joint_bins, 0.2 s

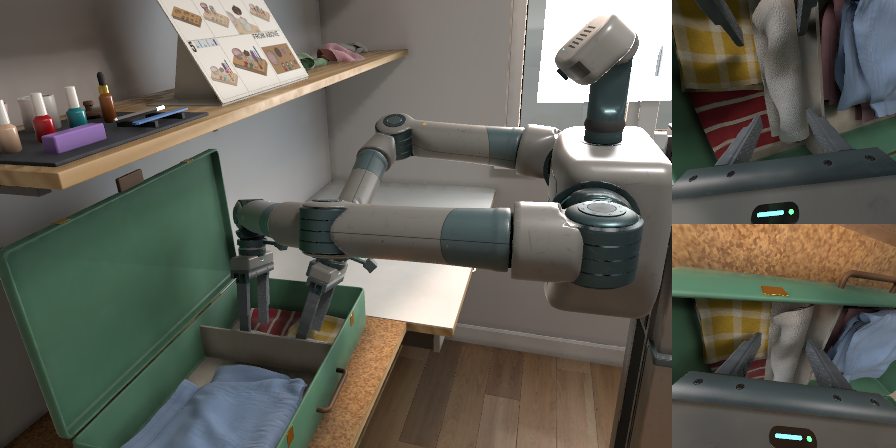R joints 96 10 -112 100 -108 52 -81, 621 100 70, 28 29 -92, -2 96 29, 81. L joints 90 2 -107 45 92 -91 44, 760 103 70, -5 29 -96, -2 96 29, 81. Torso joints 684. Base. Camera 185 1012 738, 33 -86 -38, -94 -33 -7

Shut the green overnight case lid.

135 127 130 130 138 135 125 168 132 133 133 138 130 127 132 167 128 128 128 128
